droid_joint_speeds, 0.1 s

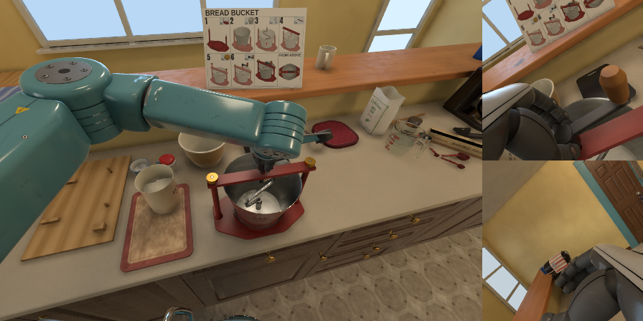R joints 65 71 -33 127 16 -94 146, 506 -447 530, 99 0 -14, 0 -100 0, 40, tips 15 19 124, 21 74 125, 4 74 125. L joints 98 6 -97 103 58 -97 127, 456 -25 232, 8 -14 -99, -89 -46 -1, 18, tips 15 -30 124, 24 -63 125, 7 -65 124. Torso joints 433. Base. Head 5 46. Camera 113 6 591, 70 6 -72, 8 -100 0

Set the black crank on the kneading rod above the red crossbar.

[0.00, 0.01, 0.00, 0.00, 0.00, 0.00, 0.00, 0.58, 0.000, 0.000, 0.000, 0.000, 0.000, 0.000, 0.000, 0.000, 0.000, -0.01, 0.00, -0.01, -0.01, -0.01, 0.00, 0.00, 0.96, 0.000, 0.000, 0.000, 0.000, 0.000, 0.000, 0.000, 0.000, 0.000, 0.000, 0.000, 0.000, 0.00, 0.00, 0.00]
